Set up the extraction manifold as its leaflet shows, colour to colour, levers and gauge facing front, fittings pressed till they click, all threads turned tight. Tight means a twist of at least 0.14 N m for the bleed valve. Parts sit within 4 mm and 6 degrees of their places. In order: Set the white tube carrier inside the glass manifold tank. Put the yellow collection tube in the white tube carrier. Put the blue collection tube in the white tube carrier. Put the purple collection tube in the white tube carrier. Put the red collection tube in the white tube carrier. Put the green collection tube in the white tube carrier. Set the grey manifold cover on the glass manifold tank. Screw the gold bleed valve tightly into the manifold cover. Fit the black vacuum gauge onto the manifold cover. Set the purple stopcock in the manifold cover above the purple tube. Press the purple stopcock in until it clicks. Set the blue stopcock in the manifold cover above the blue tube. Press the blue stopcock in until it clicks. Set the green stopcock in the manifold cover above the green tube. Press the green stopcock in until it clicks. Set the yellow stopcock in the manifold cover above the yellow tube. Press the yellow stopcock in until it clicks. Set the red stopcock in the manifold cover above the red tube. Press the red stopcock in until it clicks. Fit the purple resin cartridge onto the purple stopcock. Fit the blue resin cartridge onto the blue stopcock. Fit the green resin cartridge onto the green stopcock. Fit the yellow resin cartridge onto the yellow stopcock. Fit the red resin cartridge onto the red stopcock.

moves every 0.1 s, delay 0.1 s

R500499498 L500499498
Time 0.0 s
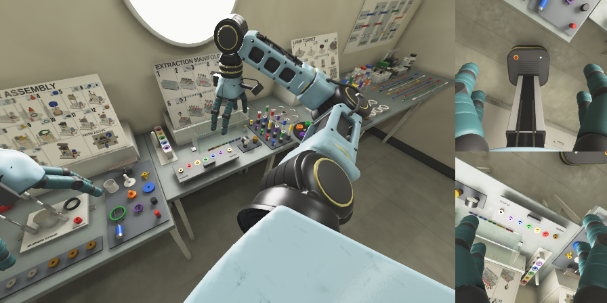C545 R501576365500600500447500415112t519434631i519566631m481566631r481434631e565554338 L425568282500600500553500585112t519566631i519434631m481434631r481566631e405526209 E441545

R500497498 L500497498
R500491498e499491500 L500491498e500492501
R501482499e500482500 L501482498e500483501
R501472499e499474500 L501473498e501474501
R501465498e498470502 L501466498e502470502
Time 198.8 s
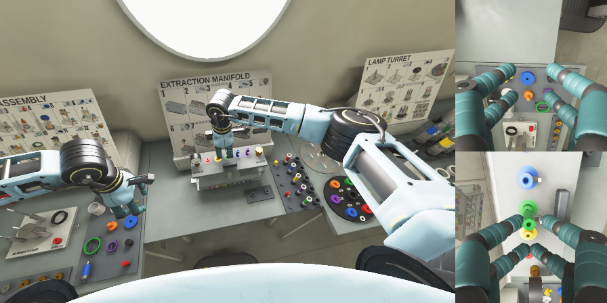C554 R495632343500600500519500402017t519486631i519519631m481506628r481491628e563567307 L432623293500600500520500402032t519524631i519476631m481476631r481523631e373546250 E495555

R501508501494499500500
R501508501
R501506500
hold
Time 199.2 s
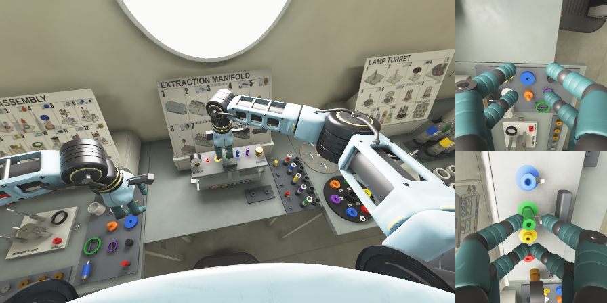C554 R495634343500600494520495402017t519486631i519519631m481506628r481491628e560568307 L432623293500600500520500402032t519524631i519476631m481476631r481523631e373546250 E495555

hold
hold
R501500499t500505499i500491498
Rt500502499i500497499m500499500
Rt500499500i500501500m500501500r500499500
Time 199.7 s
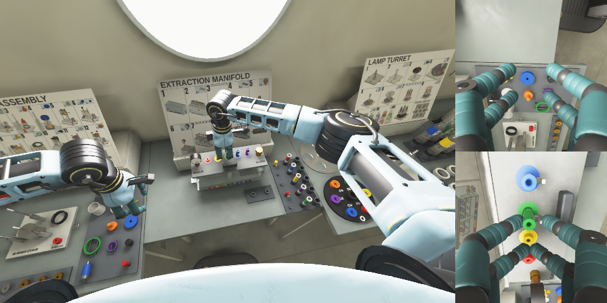C554 R495635343500600494520494402017t519486631i519519631m481506628r481491628e560568307 L432623293500600500520500402032t519524631i519476631m481476631r481523631e373546250 E495555

R501498498t500497500i500503500m500503500r500497500
R501492498t500495500i500505500m500506500r500494500
R501485499t500493500i500506500m500512502r500491502
R501479499t500495500i500502500m500512502r500491502
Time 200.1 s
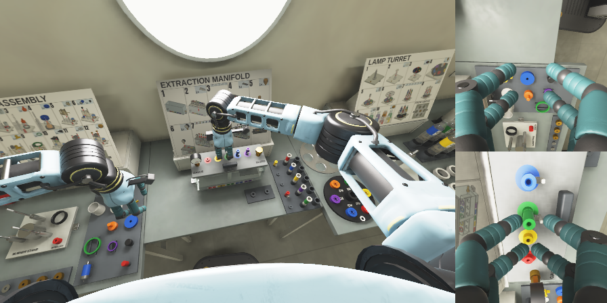C554 R495634343500600494520494402023t519482631i519522632m481508628r481489628e560568307 L432623293500600500520500402032t519524631i519476631m481476631r481523631e373546250 E495555

R501477499t500498500i500498500m500510502r500493502
R502483499r500495501
R502490499
Rm500502501
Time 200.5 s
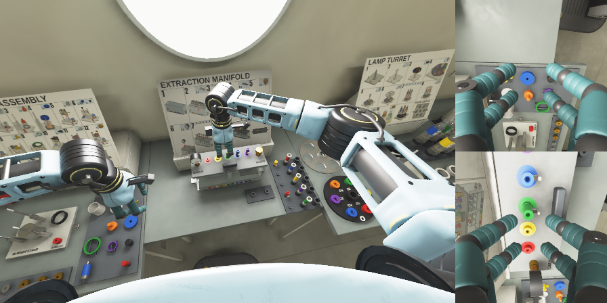C554 R495628343500600494520495402029t519478631i519523632m481520630r481480630e561566308 L432623293500600500520500402032t519524631i519476631m481476631r481523631e373546250 E495555

R501498499
hold
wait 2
R501501499501500500500t500506500i500494500m500494500r500504501
R501502499
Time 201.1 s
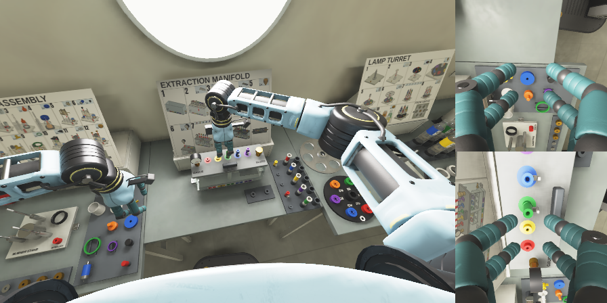C554 R495627343500600494520494402028t519478631i519522632m481522631r481479631e561565308 L432623293500600500520500402032t519524631i519476631m481476631r481523631e373546250 E495555

R501503500502501500500t500506500i500494500m500494500
R501503500503501500500t500506500i500494500m500494500r500505500
R501503500503501500500t500506500i500494500m500494500r500506500
R501503499503501500500t500506500i500494500m500494500r500506500
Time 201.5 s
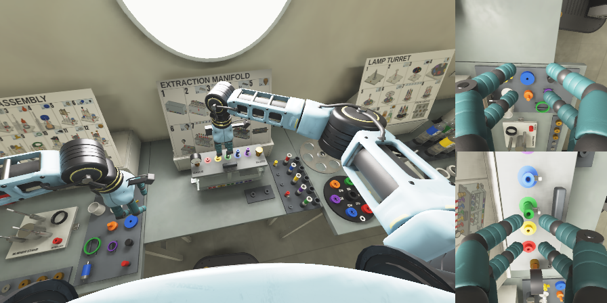C554 R495628343500600496519496402014t519485631i519515632m481516631r481483631e561565308 L432623293500600500520500402032t519524631i519476631m481476631r481523631e373546250 E495555

R501502499503500500500t500506500i500494500m500494500r500506500
R501503499503500500500t500506500i500494500m500494500r500506500
R501506500t500505500i500494500m500494500r500506500
R502510500r500506500
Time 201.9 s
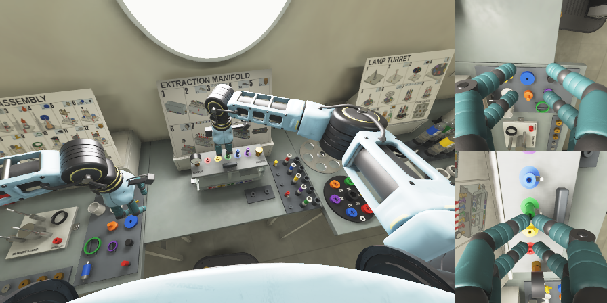C554 R495629343500600499519499402001t519492631i519509632m481510631r481489631e562566308 L432623293500600500520500402032t519524631i519476631m481476631r481523631e373546250 E495555

R501513499t499510495i500484492m500486493r500514493
R501514499t499505497i500492496m500494497r500506497
R502514499t500518490i500473483m500474484r500525484
Rt500530479i500459465m500460465r500540466
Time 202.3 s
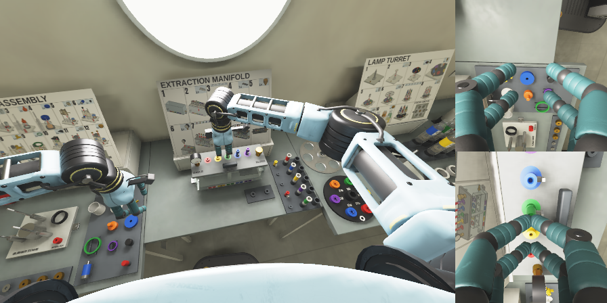C554 R494631344500600501519501402000t519495631i519506631m481505631r481494631e561567308 L432623293500600500520500402032t519524631i519476631m481476631r481523631e373546251 E495555

Rt500536471i500453451m500454451r500546452
R502512499
hold
hold
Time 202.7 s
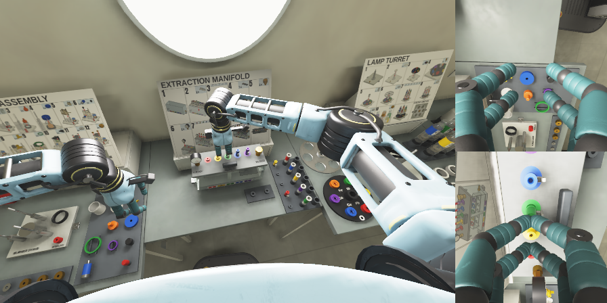C554 R494631345501600501519501402000t519495631i519506631m481504631r481495631e561567309 L432623294500600500520500402032t519524631i519476631m481476631r481523631e373546252 E495555

R502503499t500532475i500456457m500459458r500542459
R503493499t500515489i500475481m500477482r500524482
R508485500t500491499i500505498m500507498r500494498
R515478501499501502500t500482501i500518501m500520501r500482501
R531473502500501502500
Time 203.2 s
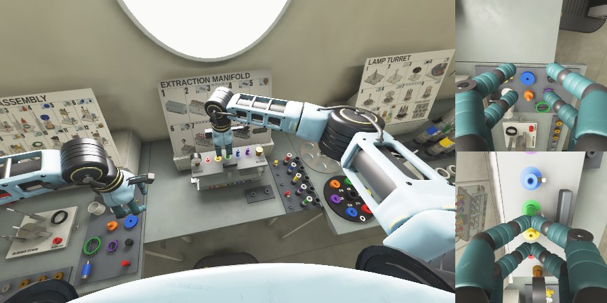C554 R495631344501600500519500402000t519494630i519506630m481504630r481495630e562566308 L432623294500600500520500402032t519524631i519476631m481476631r481523631e373546250 E495555

R547476504500501503500m500514502
R562481507499500503500i500507500e554488490
R570487509499500503500r500497500
R574495510499500503500
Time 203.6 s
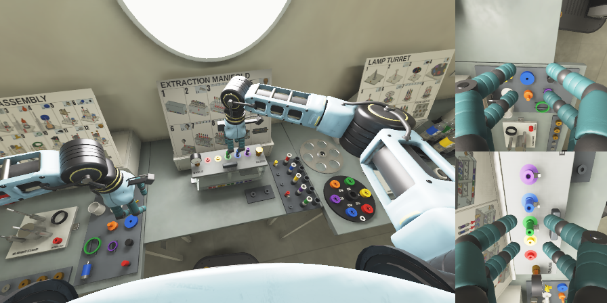C554 R507623345498600500518501402029t519477631i519523631m481522631r481478631e574563307 L433622293500600500520500402032t519524631i519476631m481476631r481523631e373546250 E495555

R575503510499501503500
R573513509499501503500
R569523508499501503500
R560534507
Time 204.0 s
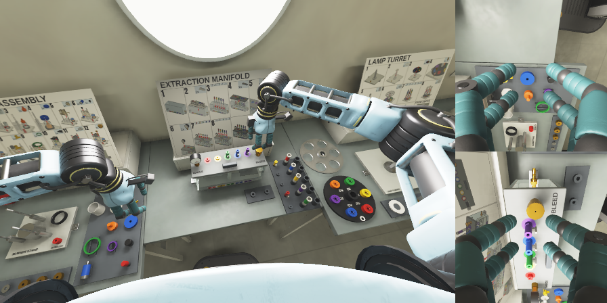C554 R529623349494600499517500402031t519477631i519524631m481523631r481476631e591561300 L432622293500600500520500402032t519524631i519476631m481476631r481523631e373546250 E495555

R550544506
R538555504500500501500
R527563502
R517563501
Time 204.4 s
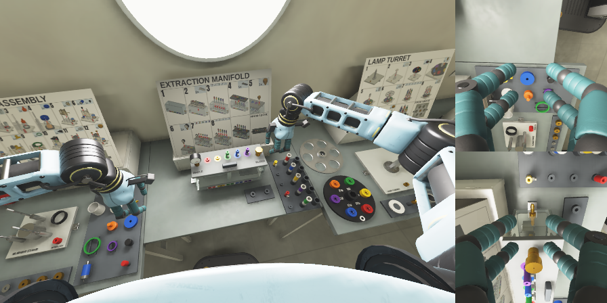C554 R546635351492600498517500401031t519477631i519524631m481523631r481476631e598565294 L432622293500600500520500402032t519524631i519476631m481476631r481523631e372546250 E495555

R508558499
R503544499
R501531498
hold
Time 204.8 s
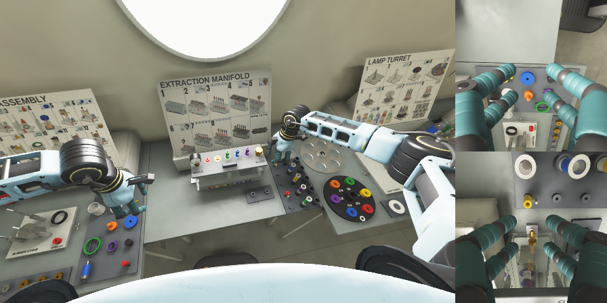C554 R550652351491600498517499401031t519477631i519524631m481523631r481476631e595572293 L432622293500600500520500402032t519524631i519476631m481476631r481523631e373546250 E495555

R500508499
hold
hold
hold
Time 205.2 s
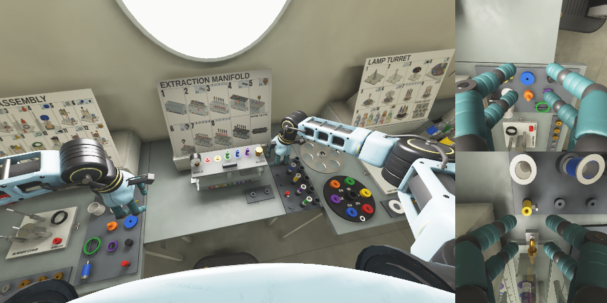C554 R550658351492600499517500401031t519477631i519524631m481523631r481476631e594574293 L432622293500600500520500402032t519524631i519476631m481476631r481523631e373546250 E495555

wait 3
R499499499
hold
R499499499
hold
hold
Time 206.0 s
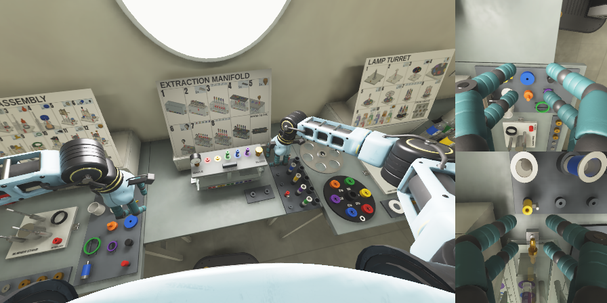C554 R550658351492600499517500401031t519477631i519524631m481523631r481476631e594574293 L432622293500600500520500402032t519524631i519476631m481476631r481523631e373546250 E495555

R500505499
R501511499
R501518499
R501522499
R500521498
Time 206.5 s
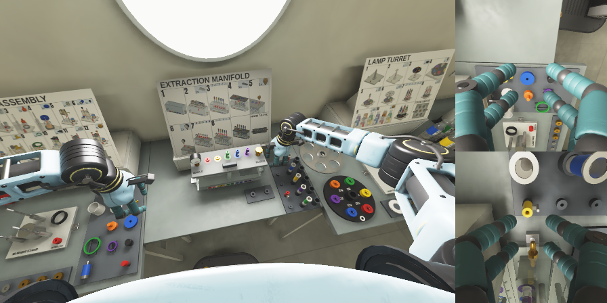C554 R550661351492600499517500401031t519477631i519524631m481523631r481476631e593575293 L432622293500600500520500402032t519524631i519476631m481476631r481523631e373546250 E495555

R500516498
R501510499
hold
hold
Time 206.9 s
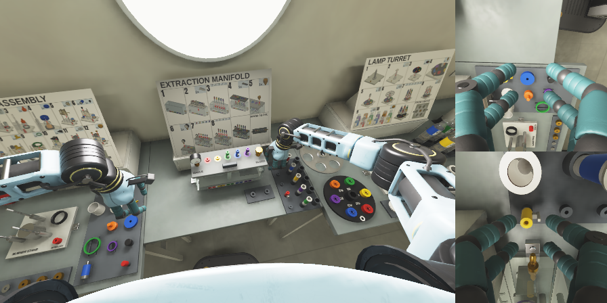C554 R550666351492600498517500401031t519477631i519524631m481523631r481476631e591577293 L432622293500600500520500402032t519524631i519476631m481476631r481523631e373546250 E495555

R500500499
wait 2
Rt500506500i500489500m500495500r500511500
hold
Rt500506500i500495500m500495500r500506500
